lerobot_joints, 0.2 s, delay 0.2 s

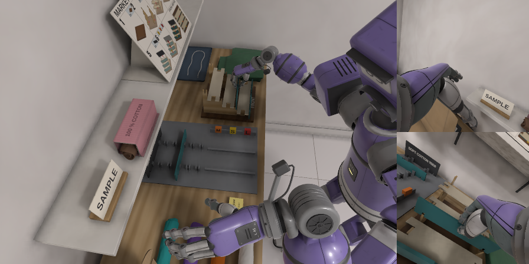R joints -4 37 57 95 63 -69 -28, 297 -610 126, 13 -1 -99, 96 -23 13, 1, tips 15 38 124, 23 54 125, 6 54 125, -10 43 56. L joints 74 34 -13 126 24 -96 82, 551 206 518, 70 -46 -55, -68 -66 -31, 96, tips 15 12 123, 21 -106 124, 4 -106 125, -13 -107 122. Torso joints 486. Base. Camera 525 405 1026, -1 -63 -77, -100 7 -5
{"right_j1.pos": -4.1, "right_j2.pos": 37.1, "right_j3.pos": 57.3, "right_j4.pos": 94.5, "right_j5.pos": 62.7, "right_j6.pos": -68.9, "right_j7.pos": -27.9, "right_grip.pos": 1, "right_thumb_x.pos": 14.8, "right_thumb_y.pos": 37.9, "right_thumb_z.pos": 123.9, "right_index_x.pos": 23.0, "right_index_y.pos": 53.9, "right_index_z.pos": 125.1, "right_middle_x.pos": 6.3, "right_middle_y.pos": 54.1, "right_middle_z.pos": 125.2, "right_ring_x.pos": -9.9, "right_ring_y.pos": 43.2, "right_ring_z.pos": 55.6, "left_j1.pos": 73.5, "left_j2.pos": 34.1, "left_j3.pos": -12.7, "left_j4.pos": 126.0, "left_j5.pos": 24.3, "left_j6.pos": -95.8, "left_j7.pos": 82.1, "left_grip.pos": 100, "left_thumb_x.pos": 15.0, "left_thumb_y.pos": 12.0, "left_thumb_z.pos": 123.1, "left_index_x.pos": 21.1, "left_index_y.pos": -105.6, "left_index_z.pos": 124.2, "left_middle_x.pos": 4.0, "left_middle_y.pos": -106.2, "left_middle_z.pos": 125.3, "left_ring_x.pos": -12.6, "left_ring_y.pos": -106.9, "left_ring_z.pos": 121.5, "t1.pos": 486.5, "forward.pos": 0.0, "left.pos": 0.0, "turn_left.pos": 0.0}

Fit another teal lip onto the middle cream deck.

{"right_j1.pos": -3.9, "right_j2.pos": 36.9, "right_j3.pos": 56.9, "right_j4.pos": 94.5, "right_j5.pos": 62.3, "right_j6.pos": -68.3, "right_j7.pos": -28.0, "right_grip.pos": 0, "right_thumb_x.pos": 16.1, "right_thumb_y.pos": 54.8, "right_thumb_z.pos": 117.1, "right_index_x.pos": 21.8, "right_index_y.pos": 46.7, "right_index_z.pos": 121.6, "right_middle_x.pos": 5.6, "right_middle_y.pos": 46.7, "right_middle_z.pos": 121.7, "right_ring_x.pos": -9.9, "right_ring_y.pos": 43.3, "right_ring_z.pos": 55.6, "left_j1.pos": 73.5, "left_j2.pos": 34.1, "left_j3.pos": -12.6, "left_j4.pos": 126.0, "left_j5.pos": 24.3, "left_j6.pos": -95.8, "left_j7.pos": 82.0, "left_grip.pos": 100, "left_thumb_x.pos": 15.0, "left_thumb_y.pos": 12.0, "left_thumb_z.pos": 123.1, "left_index_x.pos": 21.1, "left_index_y.pos": -105.6, "left_index_z.pos": 124.2, "left_middle_x.pos": 4.0, "left_middle_y.pos": -106.2, "left_middle_z.pos": 125.3, "left_ring_x.pos": -12.6, "left_ring_y.pos": -106.9, "left_ring_z.pos": 121.5, "t1.pos": 486.5, "forward.pos": -0.1, "left.pos": -0.1, "turn_left.pos": 0.0}
